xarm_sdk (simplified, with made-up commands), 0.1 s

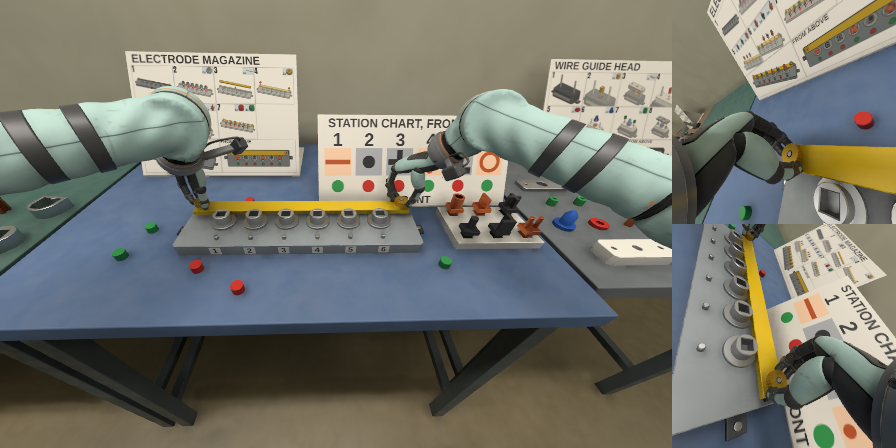R 700 -167 55, 0 -1 -100, 72 69 -1, 21, tips 12 22 104, 18 55 105, 3 56 104. L 704 243 55, -1 0 -100, -72 -70 0, 21, tips 13 -23 105, 18 -58 106, 3 -55 104. Base. Head -3 18. Camera 295 -5 340, 76 -5 -65, -5 -100 2
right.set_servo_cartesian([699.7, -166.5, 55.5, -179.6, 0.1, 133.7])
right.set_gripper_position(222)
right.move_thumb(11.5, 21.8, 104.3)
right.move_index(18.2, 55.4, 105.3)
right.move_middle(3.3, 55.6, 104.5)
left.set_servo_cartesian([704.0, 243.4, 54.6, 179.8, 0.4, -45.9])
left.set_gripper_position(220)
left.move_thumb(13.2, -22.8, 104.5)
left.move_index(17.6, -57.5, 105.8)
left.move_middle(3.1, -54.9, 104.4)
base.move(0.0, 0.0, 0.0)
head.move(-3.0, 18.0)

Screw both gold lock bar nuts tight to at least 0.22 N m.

right.set_servo_cartesian([699.8, -166.4, 55.8, -179.5, 0.1, 110.7])
right.set_gripper_position(67)
right.move_thumb(14.4, 32.8, 101.3)
right.move_index(17.2, 45.7, 102.5)
right.move_middle(3.5, 52.7, 103.6)
left.set_servo_cartesian([704.2, 243.5, 53.9, 179.4, 0.0, -69.4])
left.set_gripper_position(66)
left.move_thumb(13.4, -34.4, 101.5)
left.move_index(17.2, -46.9, 103.1)
left.move_middle(3.7, -52.5, 103.3)
